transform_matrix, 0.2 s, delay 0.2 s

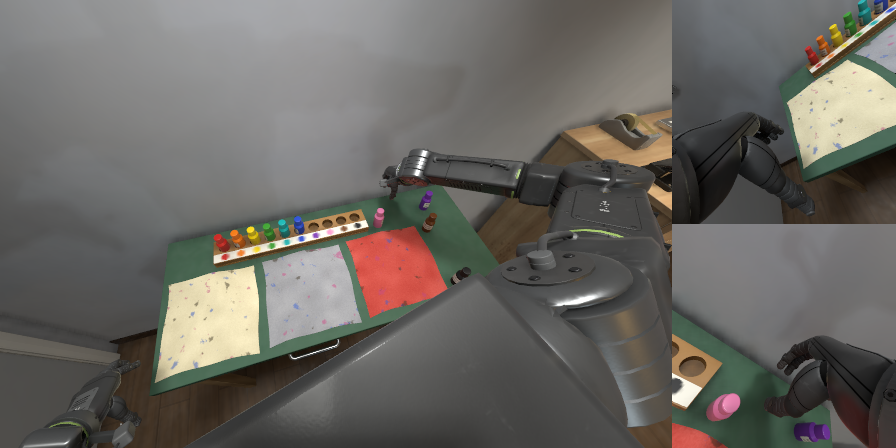R 500 -428 936, 0 0 -100, 94 -34 0, 39, tips 12 14 105, 20 65 106, 6 65 105, -9 34 55, -18 32 50. L 300 301 938, 0 0 -100, -100 0 0, 81, tips 13 10 103, 18 -89 104, 3 -90 105, -11 -90 102, -24 -88 86. Base. Head -28 55. Camera 115 -35 1500, 51 -27 -82, -47 -88 0
right matrix: 0.340 0.940 -0.004 0.500 0.940 -0.340 0.002 -0.428 0.001 -0.004 -1.000 0.936; gripper: 0.039; thumb: 0.012 0.014 0.105; index: 0.020 0.065 0.106; middle: 0.006 0.065 0.105; ring: -0.009 0.034 0.055; little: -0.018 0.032 0.050
left matrix: -0.001 -1.000 -0.001 0.300 -1.000 0.001 -0.002 0.301 0.002 0.001 -1.000 0.938; gripper: 0.081; thumb: 0.013 0.010 0.103; index: 0.018 -0.089 0.104; middle: 0.003 -0.090 0.105; ring: -0.011 -0.090 0.102; little: -0.024 -0.088 0.086
base: 0.000 0.000 0.000
head: -0.490 0.958

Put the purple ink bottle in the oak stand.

right matrix: 0.420 0.907 -0.005 0.475 0.907 -0.421 -0.004 -0.535 -0.006 -0.003 -1.000 0.935; thumb: 0.013 0.014 0.105; little: -0.018 0.033 0.050
left matrix: 0.000 -1.000 0.000 0.300 -1.000 0.000 -0.002 0.301 0.002 0.000 -1.000 0.938
head: -0.491 0.958
